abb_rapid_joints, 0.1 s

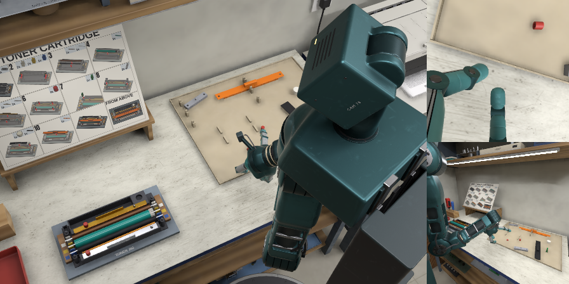R joints 55 -8 128 52 -112 77, 330 -164 62, 38 -16 -91, -44 -90 -3, 87, tips 0 -22 153, 98 57 135, -18 10 152. Torso joints 660. Base. Camera -147 478 1252, 42 -42 -80, -68 -73 3
MoveAbsJ [55.3,-7.9,127.8,52.1,-112.5,76.6], vmax, fine, tool0;
g_MoveTo 87.2;
Set_thumb [0.0,-21.6,152.5];
Set_index [97.9,56.5,134.8];
Set_middle [-18.2,10.5,152.0];
Set_torso [659.6];
Set_base [0.0,0.0,0.0];

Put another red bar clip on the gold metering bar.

MoveAbsJ [54.3,-0.6,121.4,55.2,-112.2,93.9], vmax, fine, tool0;
Set_index [98.9,57.7,133.5];
Set_middle [-18.2,10.6,152.0];
